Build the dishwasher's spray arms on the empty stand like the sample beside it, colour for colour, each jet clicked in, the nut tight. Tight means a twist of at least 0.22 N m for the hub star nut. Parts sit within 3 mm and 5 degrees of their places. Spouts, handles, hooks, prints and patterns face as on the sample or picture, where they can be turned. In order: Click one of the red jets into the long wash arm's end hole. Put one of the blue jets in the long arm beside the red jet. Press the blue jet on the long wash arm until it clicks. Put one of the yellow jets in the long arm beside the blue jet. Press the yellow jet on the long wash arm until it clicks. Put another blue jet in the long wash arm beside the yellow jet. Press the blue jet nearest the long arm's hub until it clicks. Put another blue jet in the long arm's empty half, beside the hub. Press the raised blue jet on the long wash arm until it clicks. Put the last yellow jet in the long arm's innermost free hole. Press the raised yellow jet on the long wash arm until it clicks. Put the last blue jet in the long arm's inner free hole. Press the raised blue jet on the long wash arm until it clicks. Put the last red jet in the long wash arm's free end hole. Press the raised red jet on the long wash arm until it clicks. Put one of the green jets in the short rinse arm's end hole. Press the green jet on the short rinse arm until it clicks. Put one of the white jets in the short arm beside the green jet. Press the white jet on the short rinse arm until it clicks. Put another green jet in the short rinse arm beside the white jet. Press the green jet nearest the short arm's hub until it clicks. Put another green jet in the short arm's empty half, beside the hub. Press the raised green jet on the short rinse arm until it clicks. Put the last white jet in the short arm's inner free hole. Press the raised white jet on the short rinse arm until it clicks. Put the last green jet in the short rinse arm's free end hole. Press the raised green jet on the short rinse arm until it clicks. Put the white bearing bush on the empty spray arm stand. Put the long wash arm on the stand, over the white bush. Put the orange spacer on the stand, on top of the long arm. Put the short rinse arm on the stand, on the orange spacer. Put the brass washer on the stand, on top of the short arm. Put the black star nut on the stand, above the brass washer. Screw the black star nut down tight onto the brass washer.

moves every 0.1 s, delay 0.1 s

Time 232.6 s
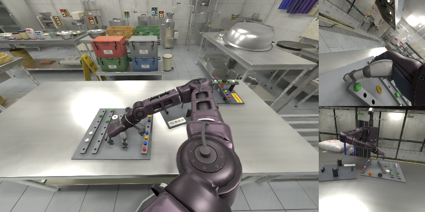C545 R446619310476597489412474460046t543497601i520556604m505557605r491534555l482533550e541564336 E448544

R447503506504500492500t481508501
R447503506504500492500t495508500
R448502505504500493500t499510500
R451502505504500494500t499511500
R460505504503500495500t500512500
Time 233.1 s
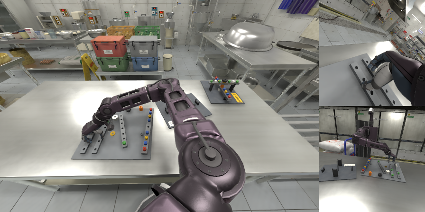C545 R419620313491599495409489459036t513509605i520558605m505558605r491534555l482533550e510565338 E448544

R472507502503500495500t500506499i499497499m500498499
R486510501t502520495i499490497m500491496r500500499l500500499
R495511500t500506499i500498500m500498499r500501500l501500500
R499508499t501516496i499495499m500495498r500501499l500500499
Rt499494502i500506501m500506502r500500501l500500501
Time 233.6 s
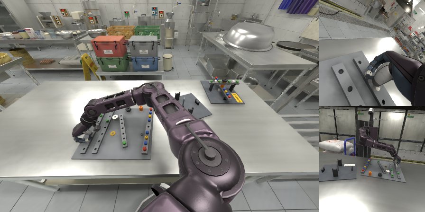C545 R409625315496600498409496459014t514526603i520553604m505553603r491534555l482533550e495567334 E448544

Rt499493502
Rt499491502i501506501m500506502
Rt499496501m500502501
Rt500506500i500497500m500496500
Rt500507500i500496500m500495500
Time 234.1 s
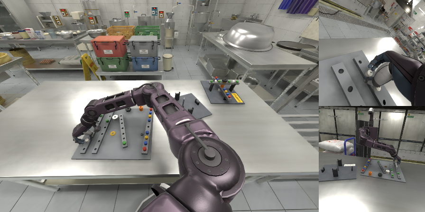C545 R408625315496600499409496459026t512520605i520558605m505558605r492534555l482533550e495568334 E448544

Ri500496500m500495500
Rt500505500i500496500m500495500
Rt500505500i500496500m500495500
Rt500499500i500496500m500497500
Rt500499499i500496500m500500499
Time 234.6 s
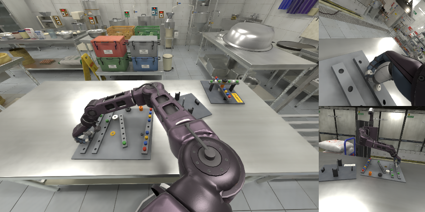C545 R408625315496600499409496459012t513527605i520552605m506552606r492534555l482533550e495568334 E448544

Ri500495500
Ri500495500
Rt500505499i500499500m500498500
Rt501512497i499498498m500495498r500500498l501500498
Rt501513496i499497498m499494498
